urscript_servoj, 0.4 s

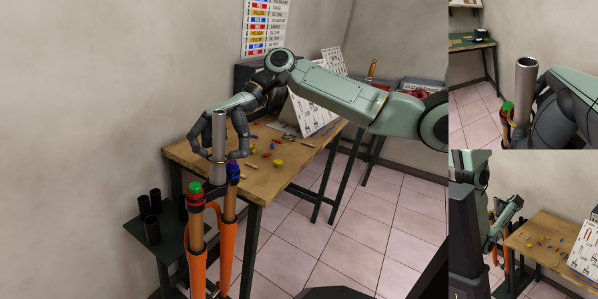R joints 7 -4 109 44 -80 -18, 496 139 348, -15 50 -85, 91 40 7, 27, tips 22 25 129, 22 87 131, 8 55 76, -14 51 67. Torso joints 785. Base. Camera 300 551 622, 35 -80 -48, -91 -42 3
servoj([0.1163, -0.0697, 1.9078, 0.7699, -1.4007, -0.3162])
rq_move(195)
set_thumb([0.022, 0.025, 0.129])
set_index([0.022, 0.087, 0.131])
set_middle([0.008, 0.055, 0.076])
set_ring([-0.014, 0.051, 0.067])
set_torso([0.785])
set_base([0.000, 0.000, 0.0000])

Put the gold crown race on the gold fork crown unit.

servoj([0.1157, -0.0844, 1.7941, 0.7857, -1.3036, -0.4092])
rq_move(229)
set_thumb([0.022, 0.030, 0.127])
set_index([0.023, 0.080, 0.129])
set_middle([0.008, 0.054, 0.077])
